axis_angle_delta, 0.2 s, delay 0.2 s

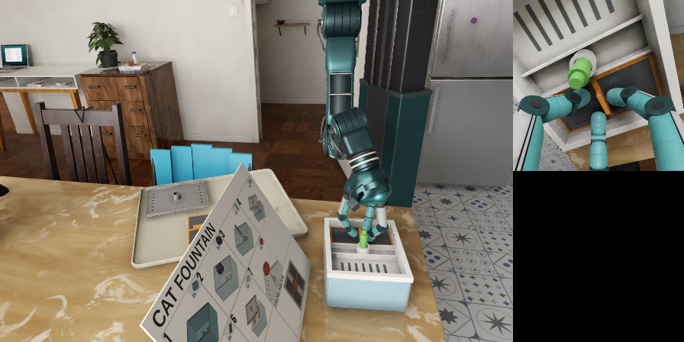R 226 422 92, 0 1 -100, 18 -98 0, 23, tips 0 -20 152, 17 10 153, -17 10 153. Base. Camera 614 988 592, -22 -86 -46, -96 28 -6

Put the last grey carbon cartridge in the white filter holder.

position: 0.4 -4.3 4.1; rotation: 0.83 -0.56 -0.04 6.4; gripper: 4.5; thumb: 0.0 -1.1 0.0; index: 1.0 0.6 0.0; middle: -1.0 0.6 0.0
base: 0.0 0.0 0.0
